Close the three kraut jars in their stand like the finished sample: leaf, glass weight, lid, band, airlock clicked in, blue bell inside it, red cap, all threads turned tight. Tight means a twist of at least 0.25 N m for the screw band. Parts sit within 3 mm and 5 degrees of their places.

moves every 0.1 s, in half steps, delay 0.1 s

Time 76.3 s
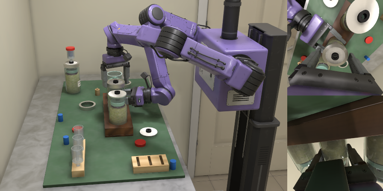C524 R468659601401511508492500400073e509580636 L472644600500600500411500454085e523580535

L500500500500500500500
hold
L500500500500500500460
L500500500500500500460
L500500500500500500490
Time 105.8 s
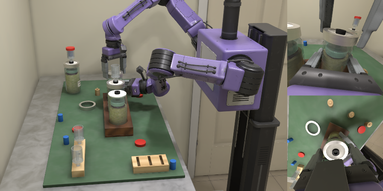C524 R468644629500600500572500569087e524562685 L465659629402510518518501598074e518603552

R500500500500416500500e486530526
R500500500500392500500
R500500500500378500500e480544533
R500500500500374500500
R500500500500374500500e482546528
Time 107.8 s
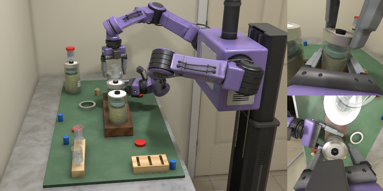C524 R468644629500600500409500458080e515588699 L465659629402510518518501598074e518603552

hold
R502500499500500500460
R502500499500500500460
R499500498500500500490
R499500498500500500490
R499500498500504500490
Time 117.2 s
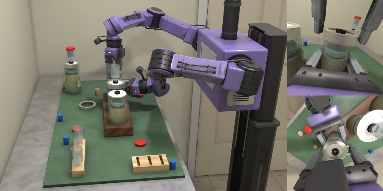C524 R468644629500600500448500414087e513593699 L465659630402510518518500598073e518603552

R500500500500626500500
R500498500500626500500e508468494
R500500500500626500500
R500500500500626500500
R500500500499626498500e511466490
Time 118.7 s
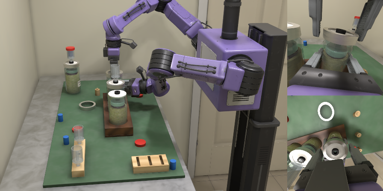C524 R468644629500600500498500600087e521570692 L465659630402510518518500598073e518603552

R500500500500500500493
hold
hold
hold
R500500500500500500460
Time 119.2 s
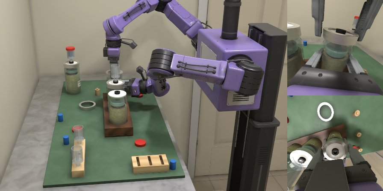C524 R468644629500600500498500600074e521570692 L465659630402510518518500598073e518603552

R500500500500500500460
R499500498500500500490
R499500498500500500490
R499500498500496500490
R499500498500476500500
R499500498500450500500e493522514 L500500500
R499500498500418500500
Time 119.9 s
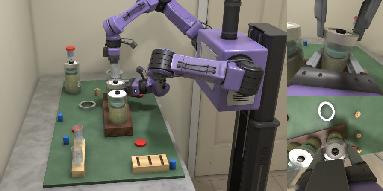C524 R468644629500600501479499598074e520572692 L465659630402510518518500598073e518603552

R499500498498394501500
R499500498498378501500e486540522
R499498498500372500500
R499498498500372500500e486542517
R501498497500372500500
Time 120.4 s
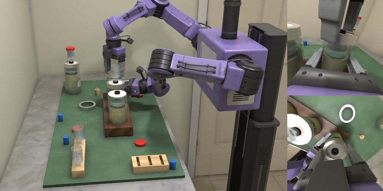C524 R468644629500600500413500549074e517580696 L465659630402510518518500598073e518603552

R501498497500372500500e488542512
R501498497500372500500
R501498497499372498500
R501498497499372498500e490534507
R501498497500372500500
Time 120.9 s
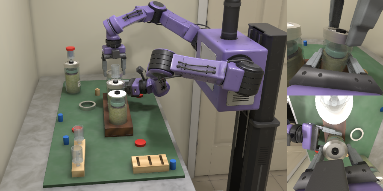C524 R468643629500600500412500453074e515588699 L465659630402510518518500598073e518603552

R502498499500372500500
R502498499500372500500e491536504
R502498499500372500500
R502498499500372500500
R502498499500374500500e492532502
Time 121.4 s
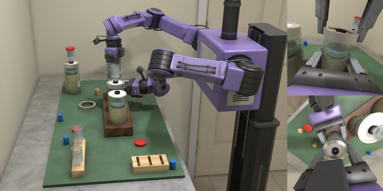C524 R468643629500600500503500400074e513596700 L465659630402510518518500598073e518603552

R502498499500394500500
R502498499500418500500
R502496499500452500500
R502492499500478500500
R502492499
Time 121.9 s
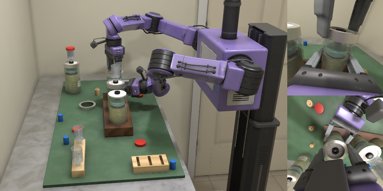C524 R468642629500600500548500412074e512599700 L465659630402510518518500598073e518603552

hold
hold
hold
R500482500500498500500
R499460498500496500500 L499500498500500500521
R501428493500488500500e498470486
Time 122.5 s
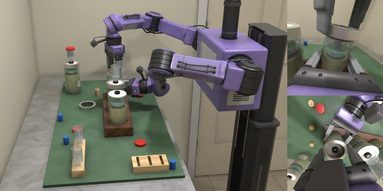C524 R468639629500600500549500413074e512597699 L465659630402510518518500598079e518603552

R501406484500478500500e495458474
R506394464500468500500e490450459
R507396444500462500500e484446441 L504498500
R511412418500456500500e479450426 L518498496
R511434400500454500500e473462413 L534496493
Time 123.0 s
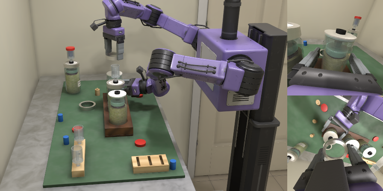C524 R469617620500600500569500428074e509587689 L465658629402510518518500598094e518603552

R513460386500452500500e472478405 L552494489e495508485
R515484381500450500500e472494401 L562492487e496510482
R517506380500450500500e472512401 L564488486e496510482
R515524381498450501500 L559478484500498500500e497504484
R513544386498452501500 L552460469500494500500e496500473
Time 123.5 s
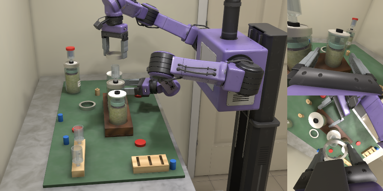C524 R473614590501600500593499464074e503585666 L480655626402511518518500598094e517604548

R512560393498454501500 L546448448500490500500e495498456
R512578406498458501500 L541454417500484500500e494506434
R509588423498462501500 L536470393500480500500e495520418
R505584449498472501500 L530494378500478500500e499536412
R502564475498482501500 L521508374499478503500e504542408
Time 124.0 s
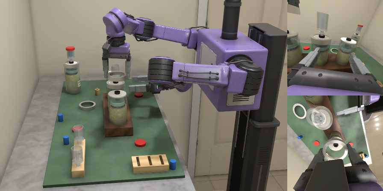C524 R475632572501600500600499492074e500599650 L489648605401511505505500600094e516607533

R502538490 L511522371499478503500e512544406
R501520497500496500500 L505532372498478501500
R500506500 L494536377500478500500
L481536388500480500500
L462532414501486502500
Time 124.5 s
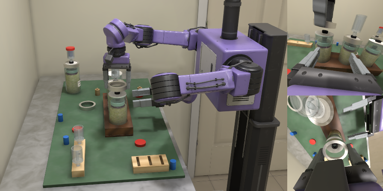C524 R475635571500600500600500495074e499603649 L488655578401511490490500600094e519612513

L445524444500490500500e509462481
L436514470
L435510484
L443506491
L454504495500500500500
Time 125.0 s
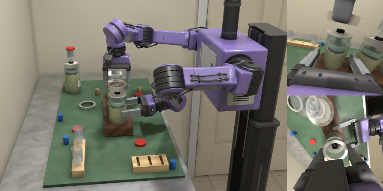C524 R475635572500600500600500495074e499603649 L474658572401511487487500599094e520602512

L471502498
hold
hold
hold
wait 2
L500500500500500500492
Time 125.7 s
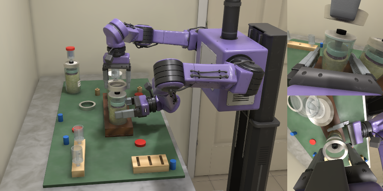C524 R475635572500600500600500495074e499603649 L472659571401510487487500599094e520600513

hold
hold
hold
L500500500500500500494
hold
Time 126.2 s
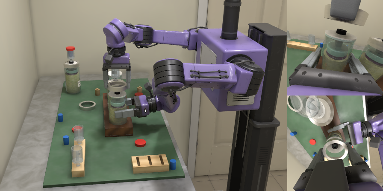C524 R475635572500600500600499495074e499603649 L472659571401510487487500599080e520600513

hold
hold
L500500500500500500497
hold
L500500500500500500496
hold
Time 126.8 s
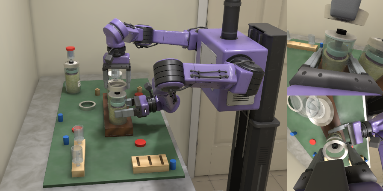C524 R475635572500600500600500495074e499603649 L472659571401510487487500599074e520600513

L502500499500500500493
hold
L502500499500500500490
L502500499500500500490
L502500499500500500490
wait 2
R500508500
R500516500
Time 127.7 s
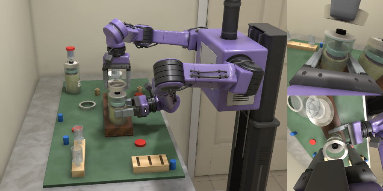C524 R475636572500600500600500495074e499603649 L472659571401510487487500599074e520600513

R500526500
R501530497
R501528497
R500524500
R500520500
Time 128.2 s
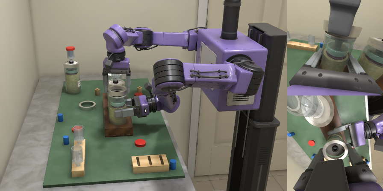C524 R475642572500600500600500495074e499607650 L472659571401510487487500599074e520600513

R500516500
R502510499
hold
hold
R500504500500524500500
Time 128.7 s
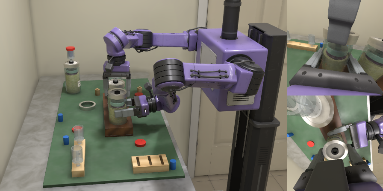C524 R475643572500600500600500495074e499608650 L472659571401511487487500599074e520600513

R500504500500550500500
R500504500500584500500e502472508
R500504500500606500500
R500504500500620500500e503464507
R501504502500624500500
